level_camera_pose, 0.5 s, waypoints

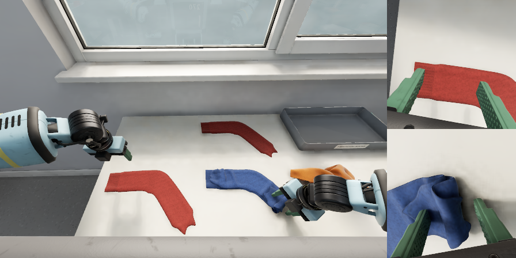R 325 599 176, -11 98 17, 51 20 -84, 59. L -280 500 307, 0 99 17, 100 0 0, 70. Base. Head 0 48. Camera 1379, 0 74 67, 100 0 0
R581650294489598517551520416059 L430625327500599517600500500070 B500500500 E500500

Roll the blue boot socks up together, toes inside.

R582645292488598518550522416060
